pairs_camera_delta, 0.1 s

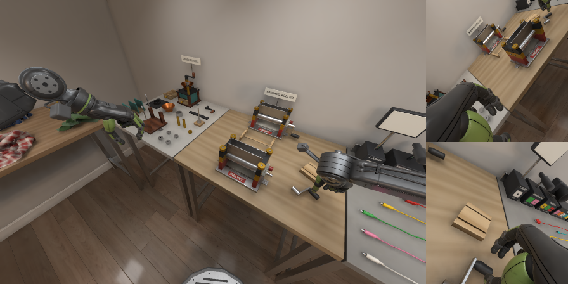R 396 170 547, 0 74 67, 91 -28 31, 34, tips 15 22 124, 23 71 125, 6 71 125, -10 40 67, -21 39 60. L -273 -13 486, 0 74 67, -82 39 -42, 36, tips 15 -21 125, 24 -72 125, 6 -73 126, -10 -41 66, -21 -39 60. Base. Camera 549, 0 -74 -67

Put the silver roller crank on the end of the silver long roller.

R: position x=+0 y=+8 z=+8 rotation rx=+0.1 ry=+0.0 rz=+0.2 grip=+1 thumb thumb_x=+0 thumb_y=-1 thumb_z=+0 index index_x=+0 index_y=+0 index_z=+0 ring ring_x=+0 ring_y=+0 ring_z=+0 little little_x=+0 little_y=+0 little_z=+0 | L: position x=+0 y=+0 z=+0 grip=+1 thumb thumb_x=+0 thumb_y=+0 thumb_z=+0 middle middle_x=-1 middle_y=+0 middle_z=+0 ring ring_x=+0 ring_y=+0 ring_z=+0 little little_x=+0 little_y=+0 little_z=+0 | base forward=+0 left=+0 turn_left=+0.0
